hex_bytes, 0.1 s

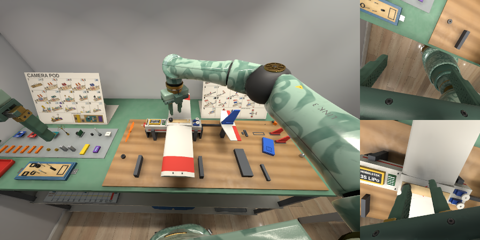R -22 389 433, 0 100 0, 88 0 47, 32. L -379 235 165, 0 100 0, 99 0 14, 110. Base. Head -8 46. Camera 565, 0 72 69, 100 0 0

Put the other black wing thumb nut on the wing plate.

800800800800800800B588008008008008008000007E47F883C800800
